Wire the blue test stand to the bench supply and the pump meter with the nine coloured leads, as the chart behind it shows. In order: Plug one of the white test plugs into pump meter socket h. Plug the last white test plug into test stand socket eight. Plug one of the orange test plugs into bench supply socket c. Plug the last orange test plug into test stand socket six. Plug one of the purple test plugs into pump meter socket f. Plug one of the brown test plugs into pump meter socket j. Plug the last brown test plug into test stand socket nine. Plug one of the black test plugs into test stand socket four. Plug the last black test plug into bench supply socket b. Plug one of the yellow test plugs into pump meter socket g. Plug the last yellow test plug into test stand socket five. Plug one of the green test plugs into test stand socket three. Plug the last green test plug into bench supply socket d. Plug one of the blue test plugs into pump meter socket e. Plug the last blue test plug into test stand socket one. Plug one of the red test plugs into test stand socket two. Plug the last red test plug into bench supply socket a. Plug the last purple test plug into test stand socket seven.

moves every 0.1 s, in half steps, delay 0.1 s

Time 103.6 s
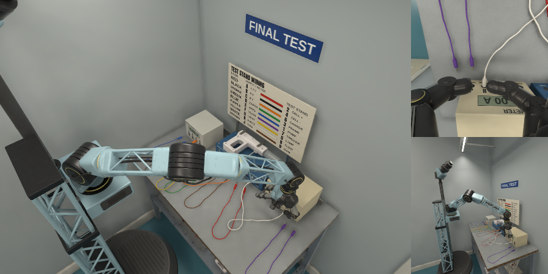C544 R581794427503600503437499577021t500477658i530625657m500521660r470625657e481669396

R504556494
R500536500
R500514502
R498504502
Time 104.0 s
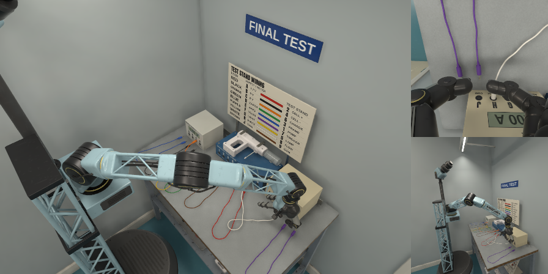C544 R583805424503600503437500578021t500477658i530625657m500521660r470625657e484677396

hold
hold
R500500500
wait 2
R500500502
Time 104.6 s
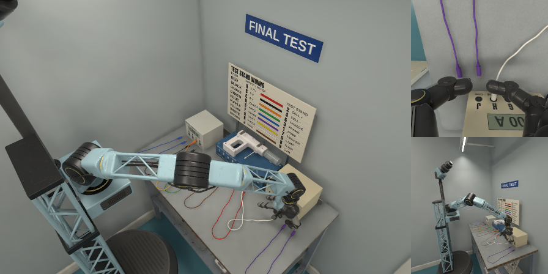C544 R583806424503600503437500578021t500477658i530625657m500521660r470625657e484677396

hold
hold
hold
R500516500
R500534498500498500500
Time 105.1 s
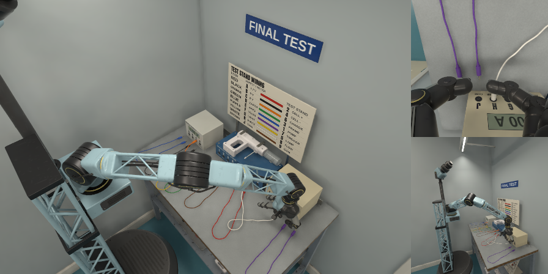C544 R583806424503600503437500578021t500477658i530625657m500521660r470625657e484677396

R500560498500496500500
R500576496500494500500e516556500
R498584498e518564501
R500576498e512554502
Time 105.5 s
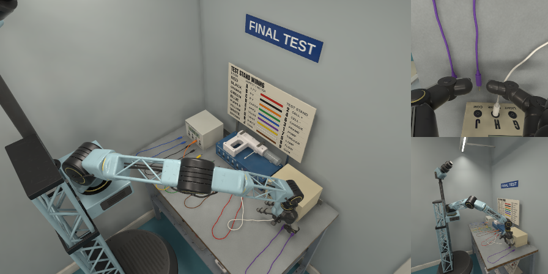C544 R583819424502600503435499576021t500477658i530625657m500521660r470625657e486685397

R500554500e508538502
R498534500498498500500
R500516500
hold
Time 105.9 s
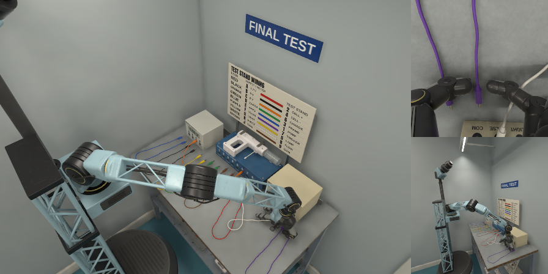C544 R583829423502600502434500575020t500477658i530625657m500521660r470625657e489694397

hold
R500498500
R500494500
hold
hold
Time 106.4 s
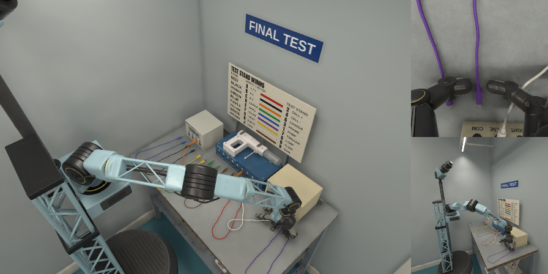C544 R583829423502600502434500575020t500477658i530625657m500521660r470625657e489695398

hold
Rt500502500m500499500
Rt500506500m500495500
hold
Rm500495500
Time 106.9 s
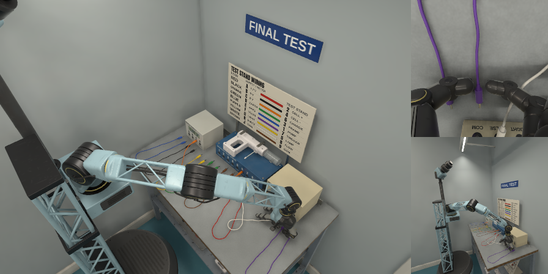C544 R583829423502600502434500575015t500480658i530625657m500518660r470625657e489694398

Rt500503500m500495500
Rt500503500m500495500
Rt500504500m500495500
Rt500504499m500495500
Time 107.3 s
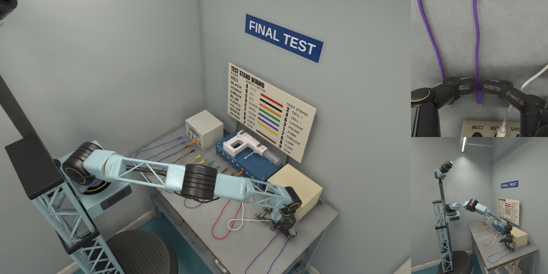C544 R583829423502600502434500575005t500484658i530625657m500512660r470625657e489694398

Rt500504499m500495500
Rt500504500
Rt500501499m500498498r500499501
Rt500501498i500497502m500496496r500496503
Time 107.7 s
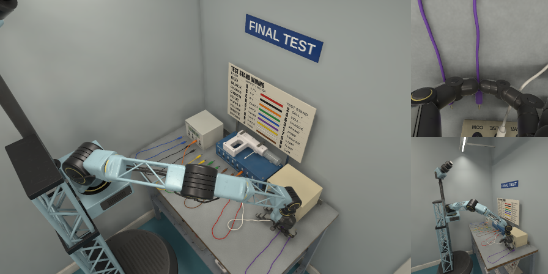C544 R583828423502600502434500575000t500487658i530625657m500509661r470625657e489694398

R500500500t500503498i500495504m500493496r500495505
Ri500494505r500493506
Rt500504498i500492506m500493497r500492506
Rt500505498i500492506m500492496
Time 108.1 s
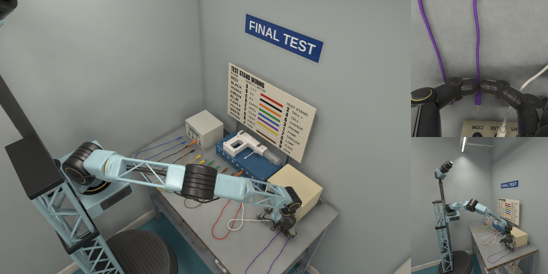C544 R583829423502600502434500575000t500487658i530619661m500508660r470619662e489694398

Rt500505497i500492506m500491495r500494504
R500498500t500506497i500492505r500492505
R500484500500500498500i500492505m500490494r500492505
R500464500500500498500i500492505m500489494r500492505
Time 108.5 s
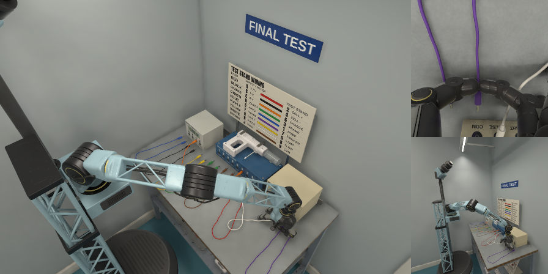C544 R583828424502600502434499575000t500487658i530613666m500508660r470611667e489694397

R496434502t500507496i500492505m500488493r500492505
R490414510i500492505r500492505
R479418525t500508495i500492505m500487492r500493504
R465440541i500492504r500495502
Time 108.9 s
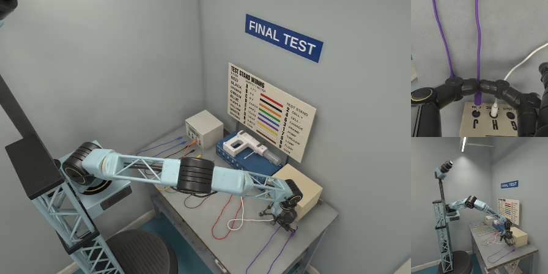C544 R582814425503600502434500575000t500487658i530603672m500508660r470601674e486684396

R448470562500502502500e486444512
R434488576r500497501e491450522
R430504578e495458530
R438512572498500502500i500498501r500498501e499468534
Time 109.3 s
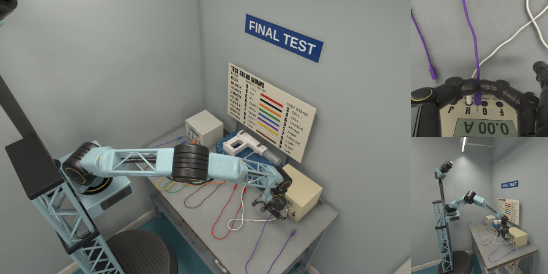C544 R570809438503600502435500576000t500487658i530596676m500508660r470596675e483671399

R458530549
R481546533
R507558524
R527554527
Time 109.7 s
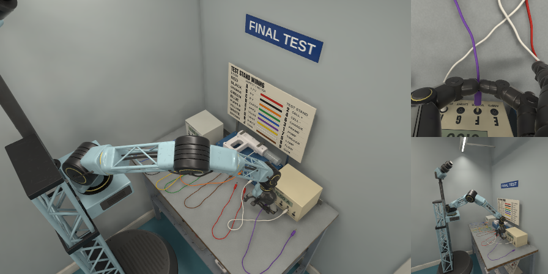C544 R563816447502600501435501576000t500487658i530595676m500508660r470595676e484669405

R529538527
R523520519
R512506510
hold
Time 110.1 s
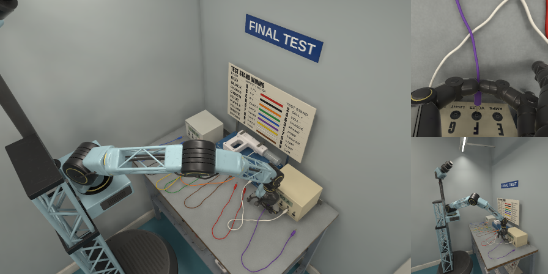C544 R568823452502600501435500576000t500487658i530594676m500508660r470595676e489678410

R500500500
hold
hold
hold
R502498502t500507496m500489493
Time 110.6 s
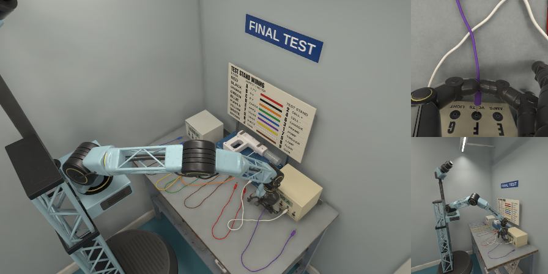C544 R569823452502600501435500576000t500487658i530594676m500508660r470595676e489679410

R504498504m500489494
R508500506500500502500t500506497m500490494
R508500508
R508502508m500491495
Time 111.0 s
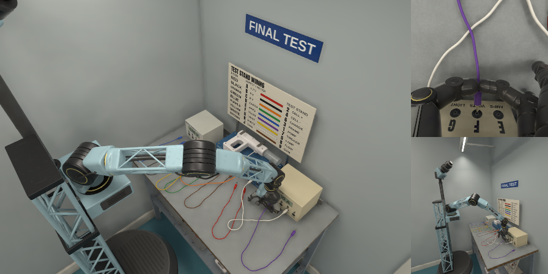C544 R570823453501600501435500576000t500487658i530594676m500508660r470595676e489679411

R508504508
R506506506
R506506506t500505497
R506504506
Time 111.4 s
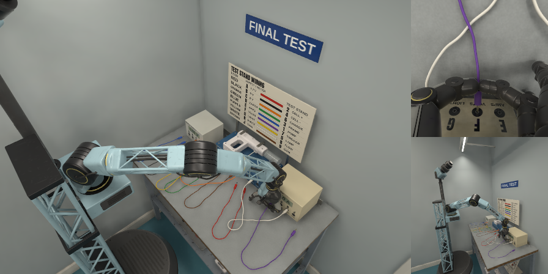C544 R571824454501600501435500576000t500487658i530594676m500508660r470595676e490681412

R506502506
R504498504
R504492504
R504488506
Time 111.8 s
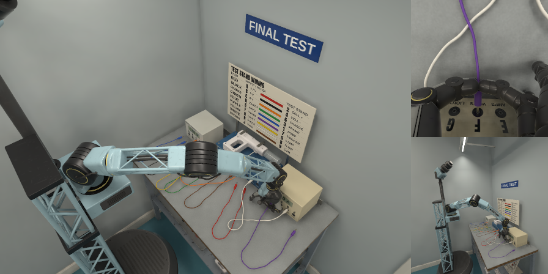C544 R572824454501600501435500576000t500487658i530594676m500508660r470595676e490683413

R504486506
R504484506
R504486506
R504490508
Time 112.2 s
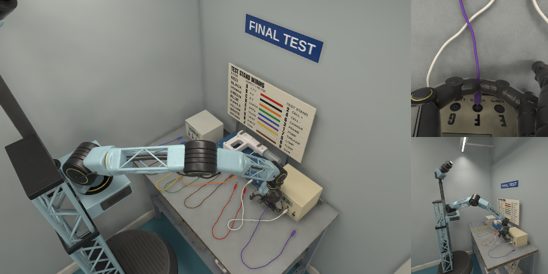C544 R572822455501600501435500576000t500487658i530595676m500508661r470595676e490681413

hold
R502496502
hold
hold
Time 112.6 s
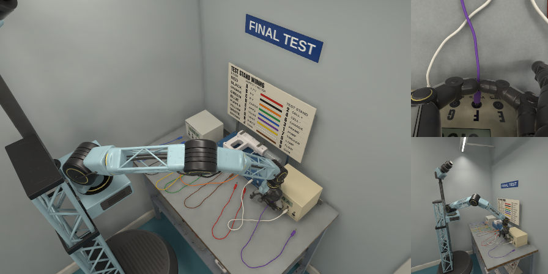C544 R573821456501600501435500576000t500487658i530594676m500508661r470595676e490681413

hold
R504496502502496498500
R508494502504492496500
R510496504506490494500
R508498506506490494500
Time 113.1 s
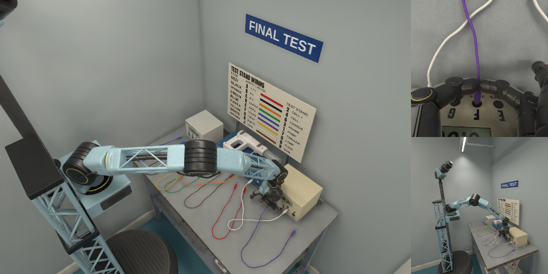C544 R573821455502600502433500574000t500487659i530594676m500508661r470595676e490681412

R510498510506490494500
R512496512504492494500
R512496512504494496500
R512496512
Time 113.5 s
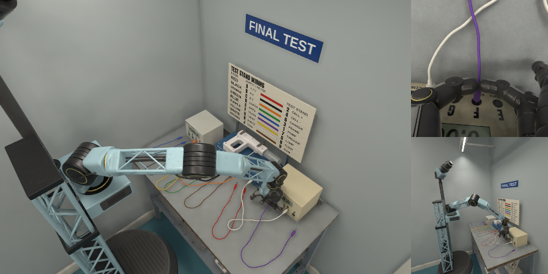C544 R574821456505600506428500570000t500487659i530594676m500508661r470595676e489681410

R500500500500500500500
R496498498
hold
hold
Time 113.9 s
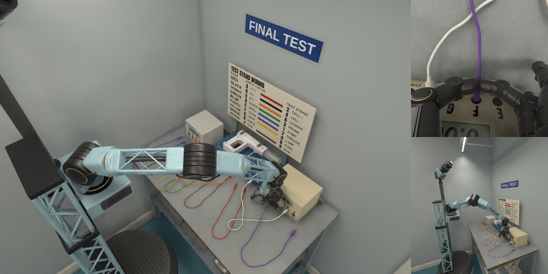C544 R574821456505600506428500569000t500486659i530594676m500508661r470595676e489681410

R500500496
hold
R498498496i500501500m500492495
R498496498502500498500t500502497i500509495m500497496r500509496
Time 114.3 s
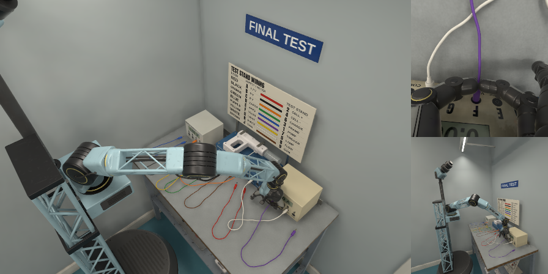C544 R574821456505600506428500569000t500486659i530594676m500508661r470595676e489681410

Rt500495499i500517491m500506498r500520489
Rt500491500i500521487m500512499r500522486
R498498500t500491500i500519487m500512501r500520486
Rt500494500i500514489m500508501r500513490
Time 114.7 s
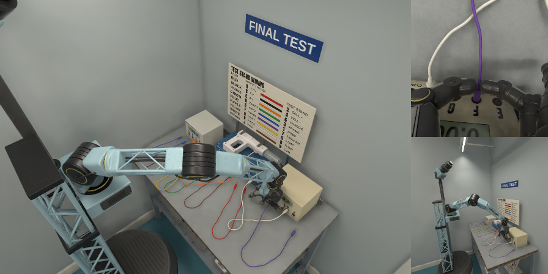C544 R574820456506600507428500569007t500483658i530610668m500513659r470612667e489680409

hold
hold
hold
Ri500501499
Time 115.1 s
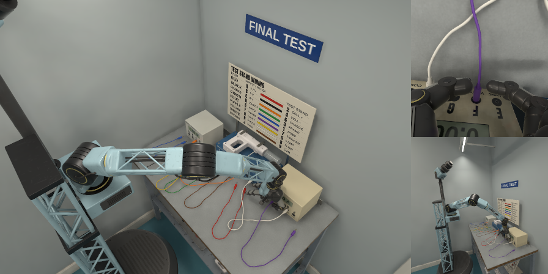C544 R574820456506600507428500569021t500477658i530624657m500521660r470625657e489680409

R500498500
R496488498
R494478496
R496482496
hold
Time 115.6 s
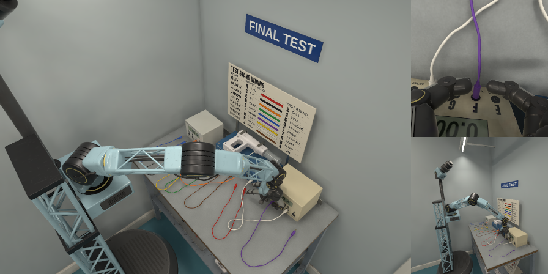C544 R573818455506600507428500569021t500477658i530625657m500521660r470625657e488678408

hold
R500500500
hold
hold
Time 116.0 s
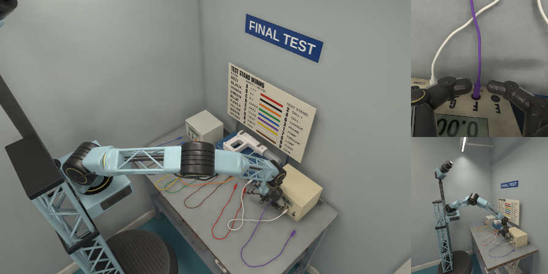C544 R573817455506600507428500569021t500477658i530625657m500521660r470625657e488678408

hold
R498498498
hold
hold
hold
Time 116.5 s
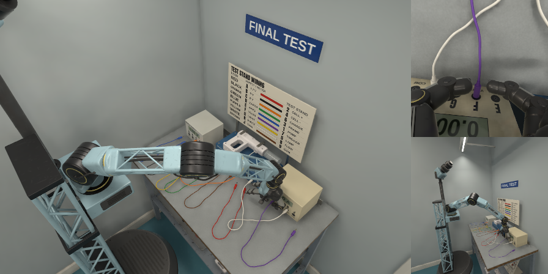C544 R573817455506600507428500569021t500477658i530625657m500521660r470625657e488677408

R500484500
R496468502
R486450512
R471446529
R452454552500500502500
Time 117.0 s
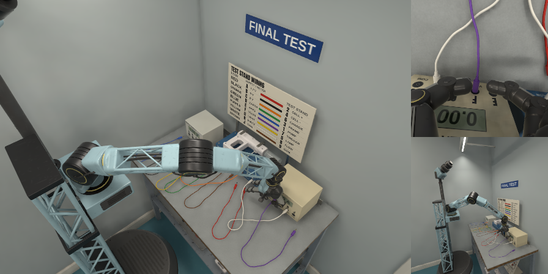C544 R572812456506600507428500569021t500477658i530625657m500521660r470625657e486673408

R434470568500500504500
R424486578500502506500
R422494578e491466534
R422498578502502504500e493470536
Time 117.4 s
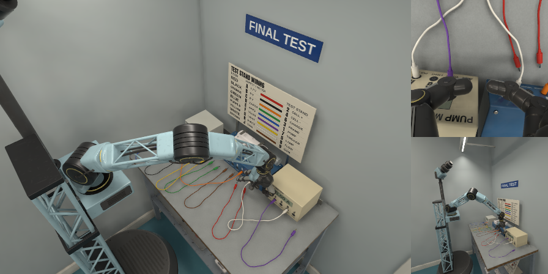C544 R560805469505600507428499570021t500477658i530625657m500521660r470625657e483661414

R422500578502502506500e493472542
R422500578e496474548
R422500578500502506500e494476548
R422498578e494478550
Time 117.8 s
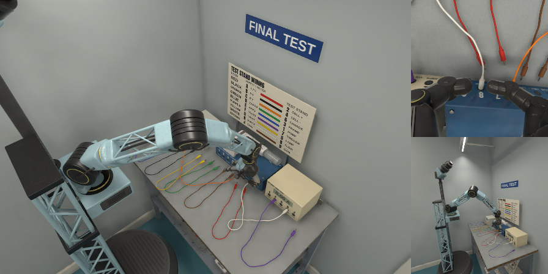C544 R544805485502600508429496571021t500477658i530625657m500521660r470625657e481655423

R424500576500502504500
R432500570500500504500
R444502558500500504500
R461502539502500504500
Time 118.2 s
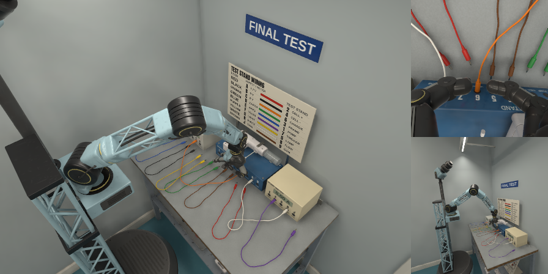C544 R528805500500600507430495572021t500477658i530625657m500521660r470625657e480650434

R477504523
R490502508
hold
hold
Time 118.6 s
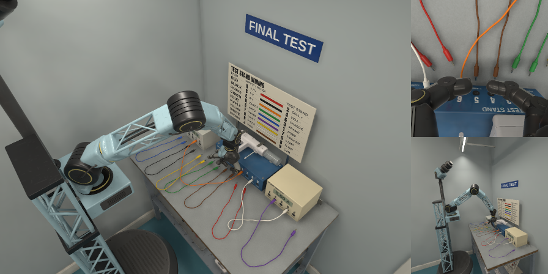C544 R522806506498600508430493572021t500477658i530625657m500521660r470625657e479650438

hold
R500516500496502502500
R500534500494502506500
R500562502492500508500
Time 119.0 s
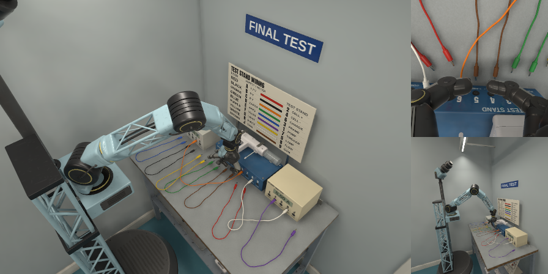C544 R522806506498600507431493572021t500477658i530625657m500521660r470625657e480650438

R500578500492500508500
R498584500492500506500
R500576502
R500556500498500502500
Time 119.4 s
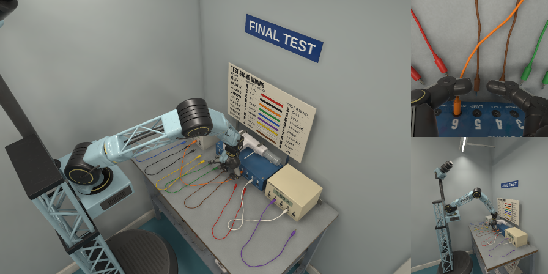C544 R522821506492600502431493572021t500477658i530625657m500521660r470625657e486663444

R498534500
R500516500t500501500
R498508500
Rt500500501
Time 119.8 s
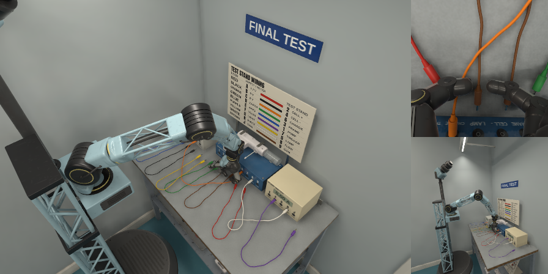C544 R522829506491600501432493573020t500477657i530625657m500521660r470625657e488669446

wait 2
Rt500499502
R498504500
R496500502
R496496502t500499502
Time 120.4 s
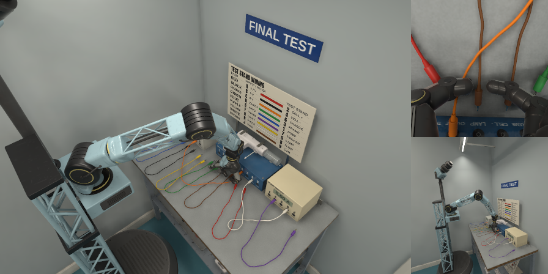C544 R522829506492600501431494573020t500478657i530625657m500521660r470625657e488669447

hold
hold
R500500500t500500501
Rt500504500m500496500
Rt500505500m500495500
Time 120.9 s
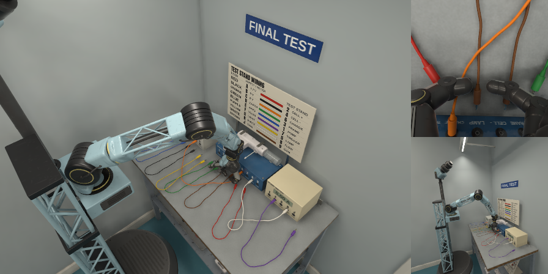C544 R522828506491600501431493572021t500477658i530625657m500521660r470625657e488668446

Rm500495500
Rt500504500m500495500
Rt500503500m500495500
Rt500504500m500495500
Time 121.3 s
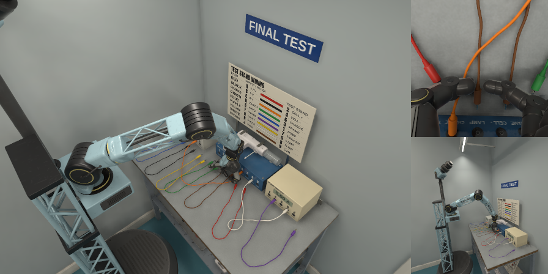C544 R522828506491600501431493573011t500481658i530625657m500516660r470625657e488668446

Rt500504500m500495500
Rt500504500m500495500
Rt500504500m500495500
Rt500505500m500495500
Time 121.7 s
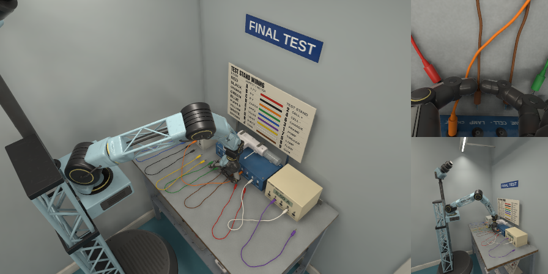C544 R522828506491600501432493573001t500485658i530625657m500510660r470625657e488668446

Rm500495500
Rt500502498i500499501m500495497r500499500
Rt500505497i500494505m500492495r500496503
Rt500506496i500493506m500491494r500495505
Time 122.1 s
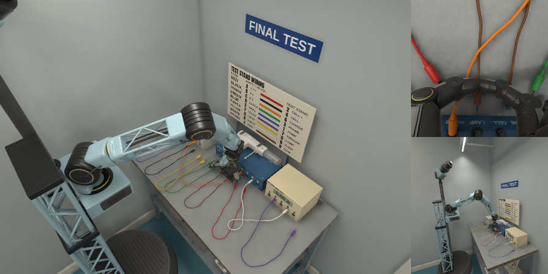C544 R522828506491600501432493573000t500487659i530624657m500507662r470624658e488668446

Ri500493506r500501499
Rr500501500
Rr500493506
Rr500493506
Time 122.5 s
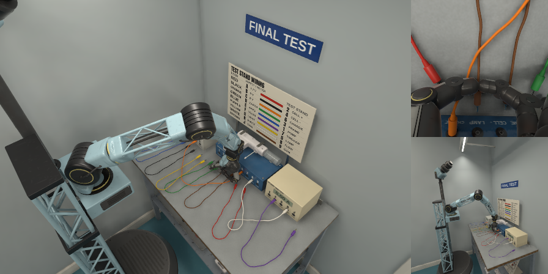C544 R522828506491600501432493573000t500487659i530617663m500507661r470620661e488668446

Rr500493506
Rr500494504
Rr500497502
Rr500495503
